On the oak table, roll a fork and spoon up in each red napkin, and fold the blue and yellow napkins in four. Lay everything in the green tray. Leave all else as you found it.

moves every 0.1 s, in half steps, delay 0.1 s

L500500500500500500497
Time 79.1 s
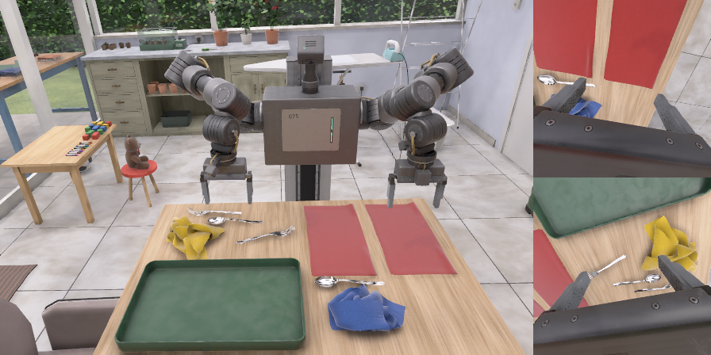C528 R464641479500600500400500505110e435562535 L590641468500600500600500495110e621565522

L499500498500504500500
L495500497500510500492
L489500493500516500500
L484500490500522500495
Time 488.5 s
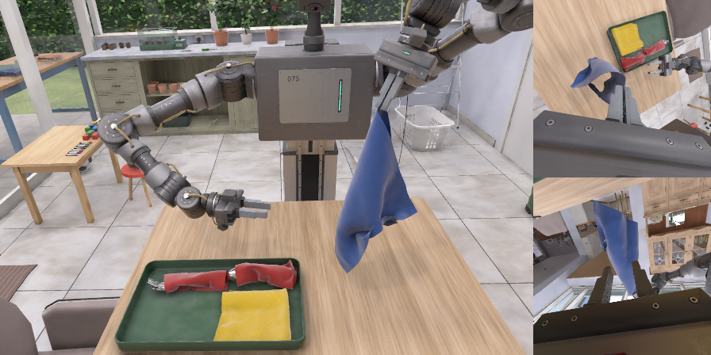C528 R493637463597500477523500597032e384599512 L555565447458590487422472557002e638518483

hold
hold
hold
hold
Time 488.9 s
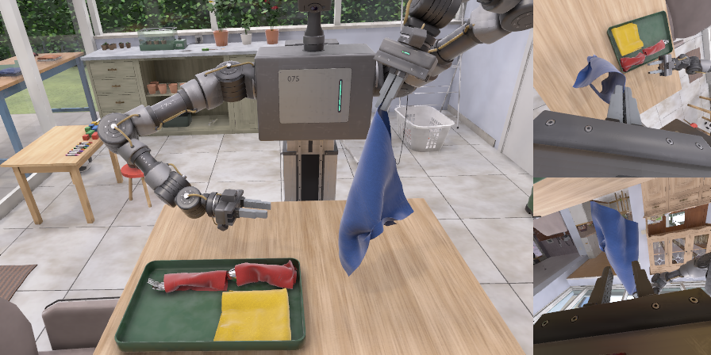C528 R493637463597500477523500597032e384599512 L555565447458590487422472557002e638518483

hold
hold
hold
hold
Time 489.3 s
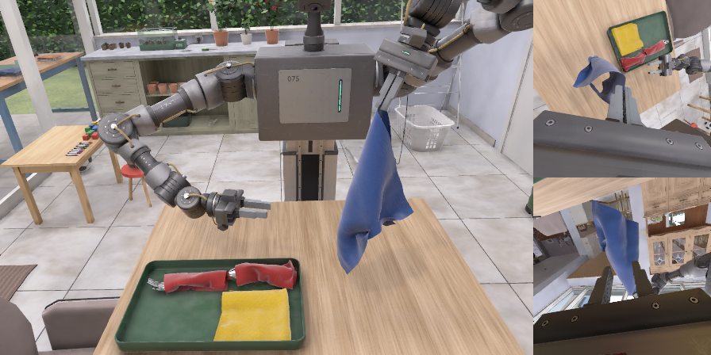C528 R493637463597500477523500597032e384599512 L555565447458590487422472557002e638518483

hold
hold
hold
hold
hold
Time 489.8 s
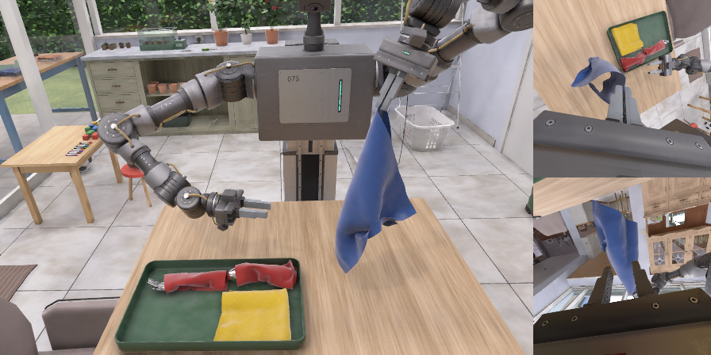C528 R493637463597500477523500597032e384599512 L555565447458590487422472557002e638518483

hold
hold
hold
hold
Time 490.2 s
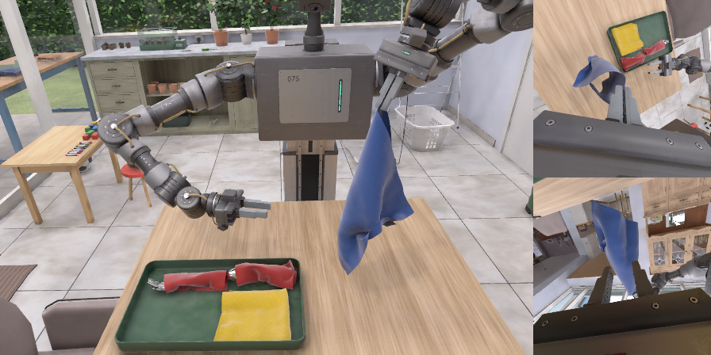C528 R493637463597500477523500597032e384599512 L555565447458590487422472557002e638518483

hold
L498500501499506498500
L497500503495514497500
L497500505493520495500e492488506
L495500507492524494500
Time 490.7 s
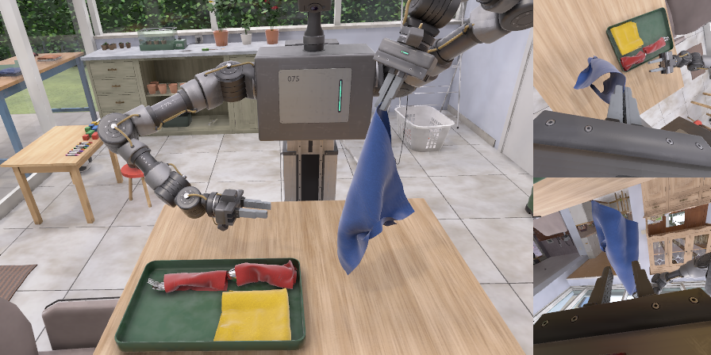C528 R493637463597500477523500597032e384599512 L554565447459590488425474562002e638518483

L496500508491528492500
L496500508488532492500
L496500508487532490500
L495500507488532489500
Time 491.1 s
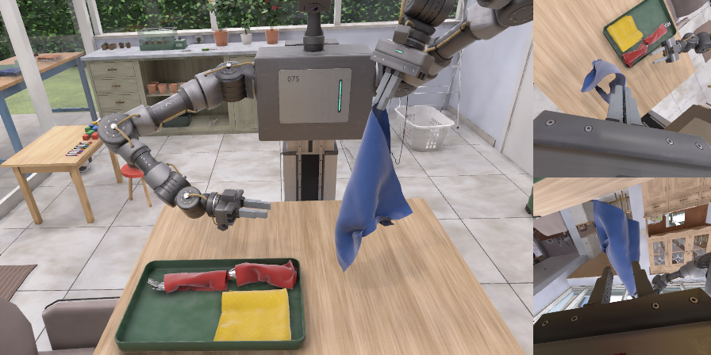C528 R493637463597500477523500597032e384599512 L554565449461592489438483577002e636516484

L494500508490532490500
L494500508490532490500
L496500508488532492500
L496500508490532490500
